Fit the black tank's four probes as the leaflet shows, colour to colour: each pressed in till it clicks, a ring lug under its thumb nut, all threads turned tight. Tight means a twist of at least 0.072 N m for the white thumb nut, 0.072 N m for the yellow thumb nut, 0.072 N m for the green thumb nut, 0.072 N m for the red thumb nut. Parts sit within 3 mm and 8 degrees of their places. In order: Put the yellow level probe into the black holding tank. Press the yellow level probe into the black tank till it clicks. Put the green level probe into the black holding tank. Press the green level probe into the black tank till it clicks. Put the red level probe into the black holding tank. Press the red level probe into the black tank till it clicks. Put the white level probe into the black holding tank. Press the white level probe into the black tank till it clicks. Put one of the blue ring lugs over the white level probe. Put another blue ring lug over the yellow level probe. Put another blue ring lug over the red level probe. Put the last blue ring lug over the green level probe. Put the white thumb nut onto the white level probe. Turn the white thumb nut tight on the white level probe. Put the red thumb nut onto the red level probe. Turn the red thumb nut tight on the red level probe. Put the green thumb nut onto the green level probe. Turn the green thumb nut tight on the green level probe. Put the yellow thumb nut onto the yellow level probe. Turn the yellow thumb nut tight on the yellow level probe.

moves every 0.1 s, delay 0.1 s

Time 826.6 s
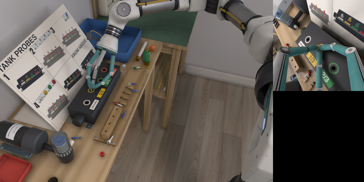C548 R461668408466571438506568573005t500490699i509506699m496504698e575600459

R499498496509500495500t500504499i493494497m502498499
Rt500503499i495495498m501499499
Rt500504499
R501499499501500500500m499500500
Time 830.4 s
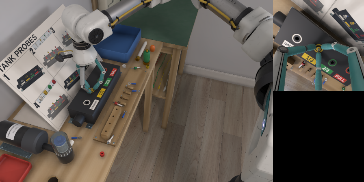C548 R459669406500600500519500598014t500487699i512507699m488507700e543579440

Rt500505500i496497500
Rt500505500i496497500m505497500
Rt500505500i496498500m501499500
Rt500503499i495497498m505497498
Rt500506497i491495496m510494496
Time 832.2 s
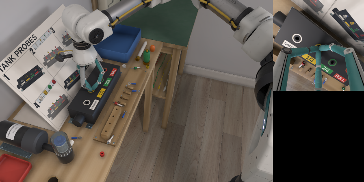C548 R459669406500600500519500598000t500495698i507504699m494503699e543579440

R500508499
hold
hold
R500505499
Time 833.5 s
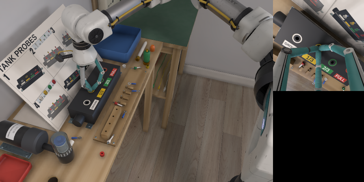C548 R459669406500600500519500598001t500495698i507504699m494503699e543579440

R500480499t500499500i501500500m499500500e501490498
R501477499t500497500i503502500m498502500
R501484498t500491501i508505501m493505501
Rt500489501i509506501m491506500
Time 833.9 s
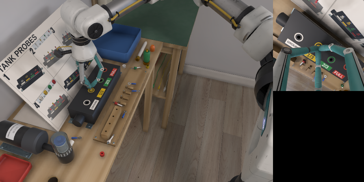C548 R459663406500600500519500598003t500493698i507504699m493504699e544575440

Rt500490501
R501498499
hold
hold
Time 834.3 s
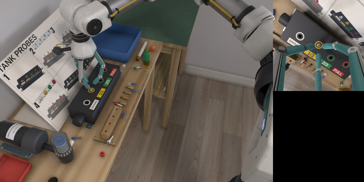C548 R459662406500600500519500598023t500482699i515509700m484509699e544575440

hold
R512500510499501501500
R524501522498503502500
R539502538497505503500
R548503548496506504500e563508538
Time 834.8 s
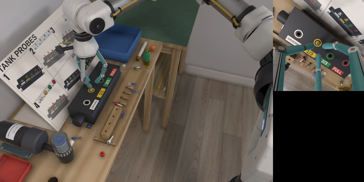C548 R463662410499600499521501598023t500482699i515509700m484509699e552576445

R554504553496507505500e572509537
R557504555496507505500
R558504555496507504500
R557504556496507504500
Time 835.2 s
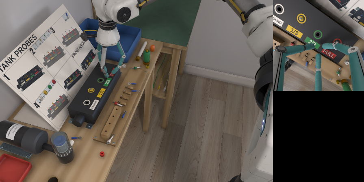C548 R480664428493600495528507596023t500482699i515509700m484509699e577580457

R555504555496507504500
R553504552496507504500e569518510
R545503543496506503500
R535502533497504502500
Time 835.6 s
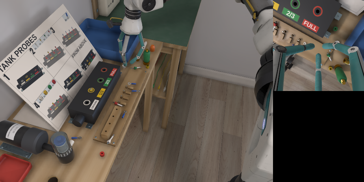C548 R497665445487599491535513593023t500482699i515509700m484509699e600586461

R522501519
hold
hold
hold
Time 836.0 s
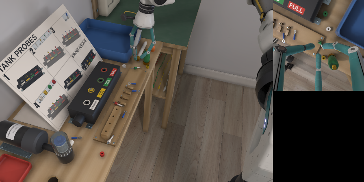C548 R504666452485598489537516592023t500482699i515509700m484509699e607588461

hold
R498512498500506500500
R497525496500510500500
R496535495500510500500
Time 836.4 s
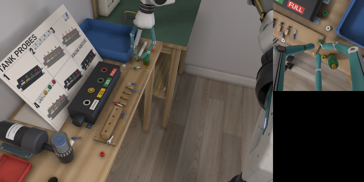C548 R504668452485598489540516590023t500482699i515509700m484509699e606589461

R496534496500507501500
R497528497
R498522497
hold
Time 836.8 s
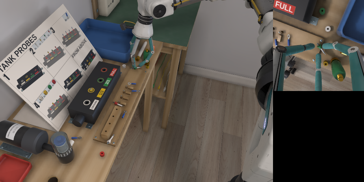C548 R503679451484598490546516587023t500482699i515509700m484509699e605592462

R500506498
hold
hold
hold
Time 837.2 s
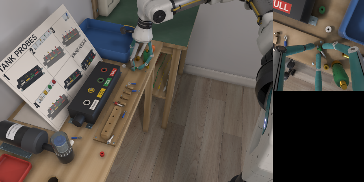C548 R503681451484598490547516587023t500482699i515509700m485509699e605592462

Rt500503500i497498500m501499501
Rt500505500i495497500m503498501
hold
Rt500505500i495497500m504498500
Rt500505500i495497500m505498500
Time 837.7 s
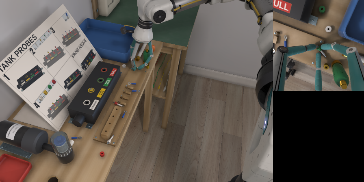C548 R503681451484598490547516587015t500486699i511507700m488507700e605592462

Rt500499500i499499500m504498500
Rt500498500m504498500
Rm505497500
Ri500500499m505497500
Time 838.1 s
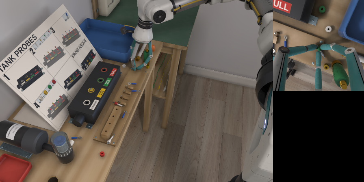C548 R503681451484598490547516587011t500486700i510506700m492505700e605592462

Rm501500500
Rt500505498i493496497m505498497
Rt500508497i489494496m508496496
R500498499t500508497i488493496m509495496
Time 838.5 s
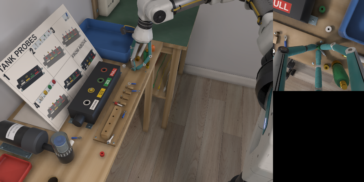C548 R503681451484598490547516587007t500487699i510505699m494504699e605592462

R500495499t500506498i491495497m507496497
R501492499
R501487499t500505499m507496497
R502483500e503494500
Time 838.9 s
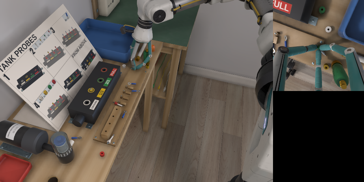C548 R503680451484598490547517587006t500488698i508505699m495503699e605592462

R502479500
R502478500
R502483499t500504499i493496498m506497498
R502489499t500505498i491496497m508497497
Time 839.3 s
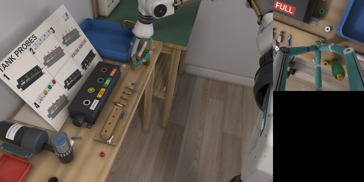C548 R503674452484598490547517587000t500491698i506503698m497501698e606590462

Rt500501502i498500502m501500502
R500498499i497500501
Rt500502501i497499500m502500501
Rt500506499i496498499
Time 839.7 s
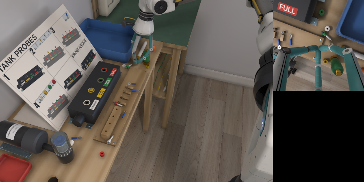C548 R503673452484598490547517587001t500491700i506503700m495502700e607590462

Rt500504498i495497498m505498498
R501493499t500501499i497499498m502499498
R502486499t500494500i504502499m495503499
R502480500t500490500i509506499m490506500
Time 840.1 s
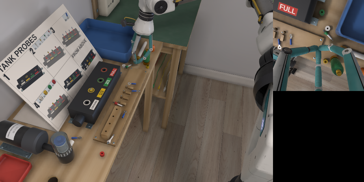C548 R503672451484598490547517587000t500492699i505503700m495502700e607589462

R503479500t500490500i510506500m489507500
R502483500
Rm497502500
hold
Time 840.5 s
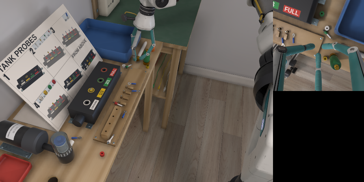C548 R504666452484598490546517587023t500482699i515509700m484509699e608589461

hold
hold
Rt500499500i481489493m499501500
Ri480488492
Rt500499500i480488491
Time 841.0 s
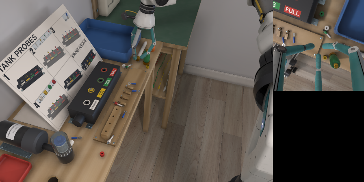C548 R504666452484598490547516587017t500481699i506504696m484509700e608588461

Ri481489489
Ri482489488
Ri482490487
Ri483490486
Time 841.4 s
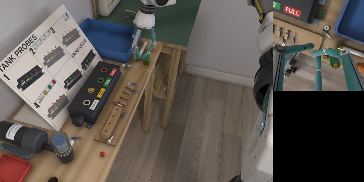C548 R504666452484598490547516587027t500480700i482489682m483510700e608588461

Ri488493487
Ri492495489
Ri496498491
Ri497498492
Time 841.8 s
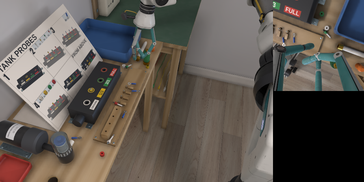C548 R504666452484598490547516587039t500480700i467481667m483510700e608588461

Ri497498492
Ri497499492
Ri498499492
R496501500501498501500i498499492
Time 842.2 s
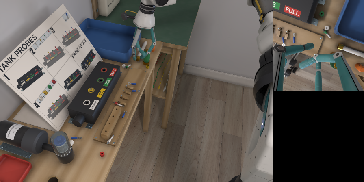C548 R504666452484598490547516587042t500480700i463479656m483510700e608588461

R488505503503495502500i499499492
R480509506506492504500i499499492
R475512508507490505500i499500492
R474514508508489505500i499500492
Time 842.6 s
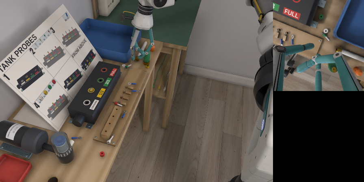C548 R500668454482598493541514590043t500480700i461478646m483510700e604589462

R475514508508488505500i500500492e482500500
R477515507507490505500i500500492
R483515505i500500492
R489517503i500500492
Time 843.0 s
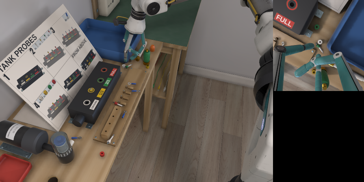C548 R491673457478597498529509595043t500480700i461478635m483510700e598589462

R492518502501499501500i501500492
R494517501i501500492
R495515500i501500493
R496512500
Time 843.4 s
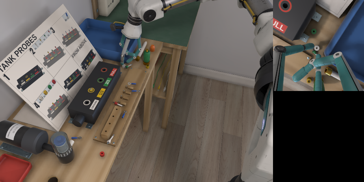C548 R488679458477597499528508596043t500480700i462478625m483510700e596591462

R497510500
R498507500
hold
R499501498
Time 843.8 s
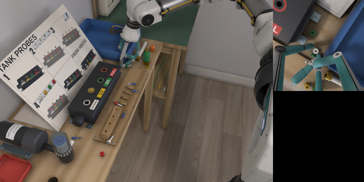C548 R487683459477597499528508596042t500480700i462478622m483510700e594592462

R497499497
R495499495
R493499495
R493499495
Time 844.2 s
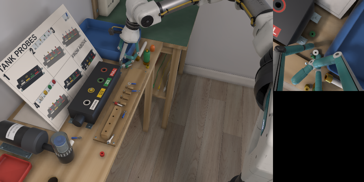C548 R486683458476597499527508596042t500480700i462478622m483510700e593592462

R492498495
R494498495
hold
R500496498
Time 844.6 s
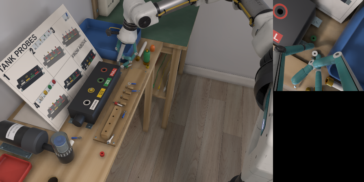C548 R484683457476597499528508596042t500480700i462478622m483510699e591592461

R503491499
R506483498
R509476497e510491500
R514473496e517493501
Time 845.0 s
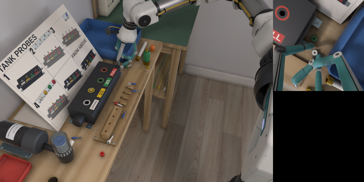C548 R484680456476597499527508596042t500480700i462478622m483510699e593590461

R521473496e524494501
R526475497e527497501
R528476498
R524481498
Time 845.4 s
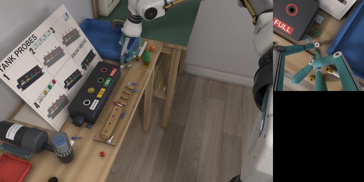C548 R491672456476597499528508596042t500480700i462478622m483510699e601588462

R515489498
hold
hold
R501498499
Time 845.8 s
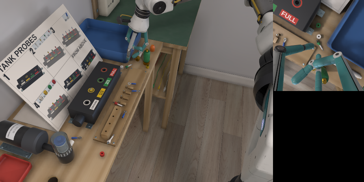C548 R496669456476597499527508596042t500480700i462478622m483510699e605589462

hold
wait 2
Ri505503514
Ri507505516
Ri508505516
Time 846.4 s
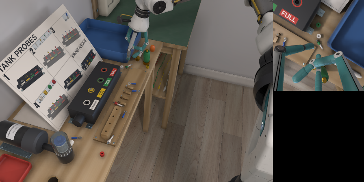C548 R496669456476597499528508596040t500480700i466480633m483510699e605589462

Ri509506516
Ri510506515
Ri511506515
Ri513507514
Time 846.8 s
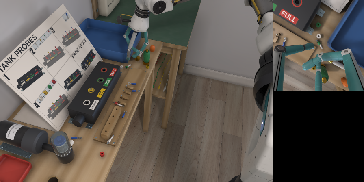C548 R496669456476597499528508596030t500480700i478487652m483510699e605589462

Ri512507513
Ri510506511
Ri506504509
Ri504502508
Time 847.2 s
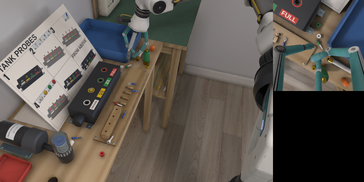C548 R496669456476597499528508596020t500480700i491495667m483510699e605589462

Ri504502507
Ri504502507
Ri504502507
Ri502501506
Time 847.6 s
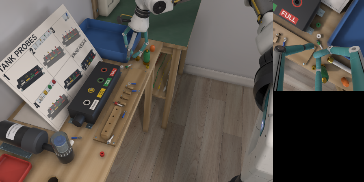C548 R496669456476597499527508596017t500480700i496498676m483510699e605589462

Ri504503507
Ri505503507
Ri506504507
Ri506503506
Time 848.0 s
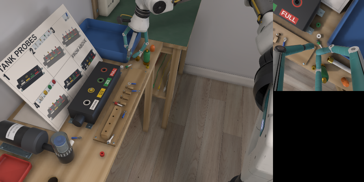C548 R496669456476597499528508596014t500480700i501501685m483510699e605589462

Ri506503506
Ri506503506
Ri506503506
Ri506504505
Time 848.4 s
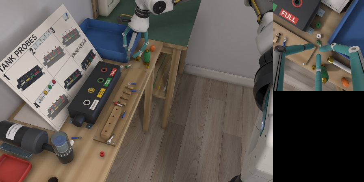C548 R496669456476597499528508596020t500480700i509505693m483510699e605589462

Ri506504505
Ri506504505
hold
hold
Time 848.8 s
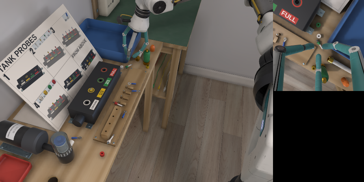C548 R496669456476597499528508596026t500480700i517510700m483510699e605589462

hold
R497495497501498497500t500503499i496497499m504498499
R494493496503496494500t500507498i490494497m509495497
R490493495505494488500t500502499i496498498m503498499
R489497495507491483500t500498501i503502501m497501501
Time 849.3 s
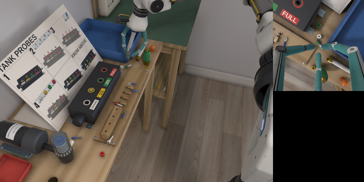C548 R495667455482598500525504597013t500485698i510506698m489506697e599586461

R489500495507490481500
R490502495507490481500
R492502496505492484500
R494501497504494487500
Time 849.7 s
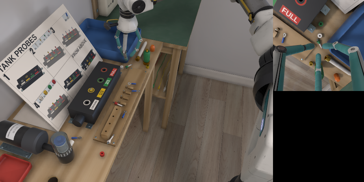C548 R492668455502600506514493599024t500482699i516509700m484509699e582582459

hold
R499499498
R500499498501499499500
hold
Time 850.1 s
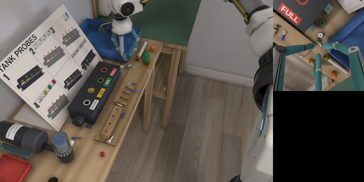C548 R492669455509599508510491599024t500482699i516509700m484509699e576581457

hold
R502512500
R503526500500501500500e497509501
R503535501
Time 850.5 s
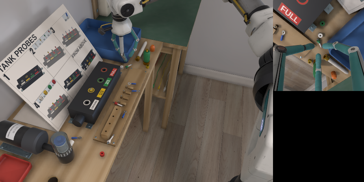C548 R492672455509599509510490599024t500482699i516509700m484509699e576582457

R502534501
R502528500
R502521500
R501513500
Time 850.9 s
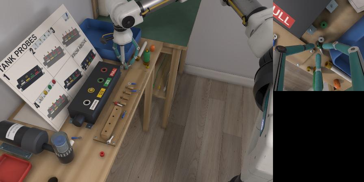C548 R493682455509599509510491599024t500482699i516509700m484509699e575586458

hold
hold
hold
hold
hold
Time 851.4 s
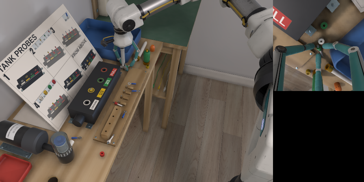C548 R493684456509599508511491599024t500482699i516509700m484509699e575587458

Rt500505500i495497500m504498500
hold
Rt500505500i495497500m504498500
Rt500505500i495497500m504498500
Ri495497500m504498500
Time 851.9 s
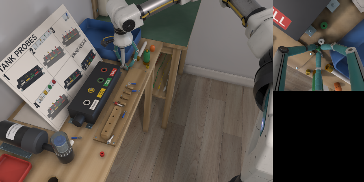C548 R493684456509599508511491599013t500487699i511506700m488507699e575587458

Rt500499500i499499499m504498500
Rt500499500m505497500
hold
Rm506497500
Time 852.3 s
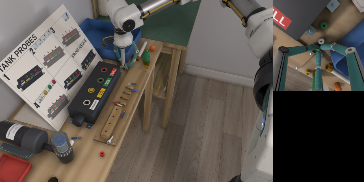C548 R493684456509599509511490599011t500487700i511506700m491505700e575587458

Rt500503499i496498499m505498498
Rt500508497i490495496m509495495
Rt500511496i487492495m512493494
R501497498
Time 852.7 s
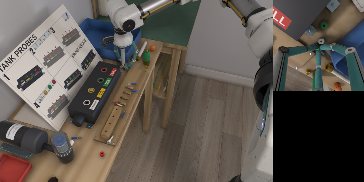C548 R493684456509599509511491599007t500488699i509506699m493504699e575587458

R500494498t500506498i493495497m506496497
R500489498
R500485498
R500481498i494494498m506495498
